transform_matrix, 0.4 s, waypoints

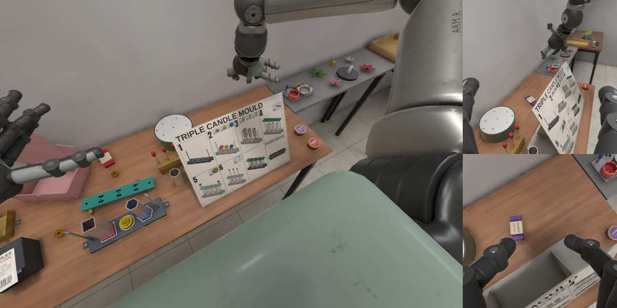R 602 -380 1132, 48 -33 -81, -49 -87 6, 52, tips 0 -36 145, 23 103 129, 0 34 146, -23 103 129. L 433 103 1291, 42 -91 -8, -91 -41 -9, 126, tips 0 76 145, 23 -101 130, 0 -74 147, -23 -101 130. Base. Head -30 56. Camera 116 -39 1533, 48 -27 -83, -50 -87 0
right matrix: 0.722 -0.495 0.484 0.602 -0.373 -0.867 -0.330 -0.380 0.583 0.058 -0.811 1.132; gripper: 0.052; thumb: 0.000 -0.036 0.145; index: 0.023 0.103 0.129; middle: 0.000 0.034 0.146; ring: -0.023 0.103 0.129
left matrix: -0.049 -0.908 0.417 0.433 -0.110 -0.410 -0.905 0.103 0.993 -0.090 -0.080 1.291; gripper: 0.126; thumb: 0.000 0.076 0.145; index: 0.023 -0.101 0.130; middle: 0.000 -0.074 0.147; ring: -0.023 -0.101 0.130
base: 0.000 0.000 0.000
head: -0.520 0.984

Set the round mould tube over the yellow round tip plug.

right matrix: 0.722 -0.495 0.484 0.601 -0.371 -0.867 -0.333 -0.379 0.584 0.060 -0.809 1.133; gripper: 0.053; index: 0.023 0.102 0.129; ring: -0.023 0.102 0.129
left matrix: -0.049 -0.908 0.417 0.432 -0.109 -0.410 -0.906 0.105 0.993 -0.090 -0.079 1.292; index: 0.023 -0.103 0.129; ring: -0.023 -0.103 0.129
base: 0.000 -0.065 0.001
